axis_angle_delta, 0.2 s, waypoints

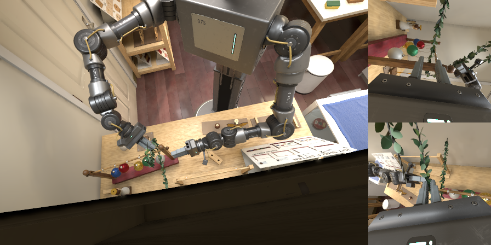R 625 -63 358, 3 75 -66, 89 -32 -32, 7. L 590 17 250, 75 -66 -4, -5 -12 99, 30. Base. Camera 655 253 1104, -25 -30 -92, -51 85 -14

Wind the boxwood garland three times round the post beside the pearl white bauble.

right gripper: 0.4
left position: 1.7 -1.7 0.0; rotation: 0.50 -0.87 -0.03 0.5
base: 0.0 0.0 0.0
